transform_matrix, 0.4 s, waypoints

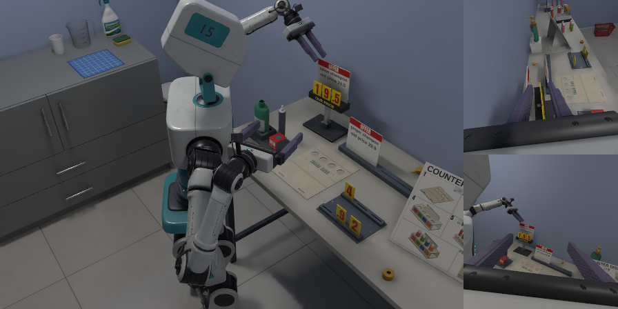R 270 -250 480, 59 81 -7, 81 -58 4, 128. L 524 406 360, 51 -64 -58, -79 -61 -2, 36. Base. Camera 115 -1384 1323, 1 78 -63, 100 -5 -4
right matrix: 0.009 0.810 0.586 0.270 0.080 -0.585 0.807 -0.250 0.997 0.039 -0.070 0.480; gripper: 0.128
left matrix: 0.337 -0.792 0.509 0.524 -0.470 -0.609 -0.638 0.406 0.816 -0.024 -0.578 0.360; gripper: 0.036
base: 0.000 0.000 0.000

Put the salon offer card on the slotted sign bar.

right matrix: 0.009 0.810 0.587 0.269 0.080 -0.585 0.807 -0.250 0.997 0.040 -0.070 0.481
left matrix: 0.333 -0.794 0.508 0.451 -0.462 -0.607 -0.647 0.362 0.822 -0.020 -0.569 0.364
